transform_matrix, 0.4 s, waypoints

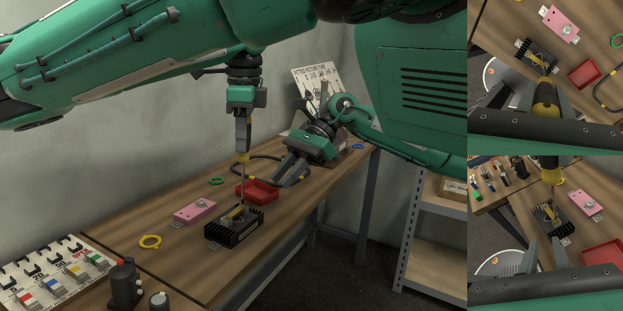R 391 32 102, 2 77 -63, 100 -3 -1, 24. L 423 114 193, 0 1 -100, 73 -69 0, 31. Camera -116 492 414, 78 -51 -35, -55 -83 0
right matrix: 0.029 0.999 0.017 0.391 0.634 -0.031 0.773 0.032 0.773 -0.012 -0.634 0.102; gripper: 0.024
left matrix: 0.689 0.725 0.003 0.423 0.725 -0.689 0.009 0.114 0.009 -0.004 -1.000 0.193; gripper: 0.031

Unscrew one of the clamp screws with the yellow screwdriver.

right matrix: 0.029 0.999 0.017 0.391 0.634 -0.031 0.773 0.032 0.773 -0.011 -0.635 0.102
left matrix: 0.990 0.138 0.007 0.424 0.138 -0.990 0.006 0.113 0.007 -0.005 -1.000 0.197; gripper: 0.000
